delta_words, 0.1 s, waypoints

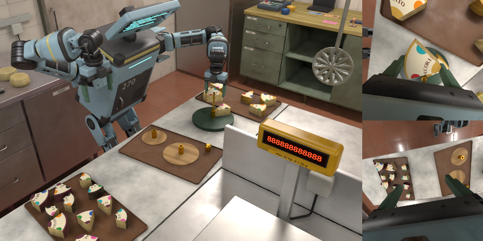R -323 638 1194, 0 100 0, 58 0 81, 110. L 174 888 1652, 0 100 0, 90 0 -43, 85. Base. Camera 1003, 0 54 84, 100 1 0

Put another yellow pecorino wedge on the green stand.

R right 0 tipaway 0 L left 56 down 6 near 34 cw 16 close 4
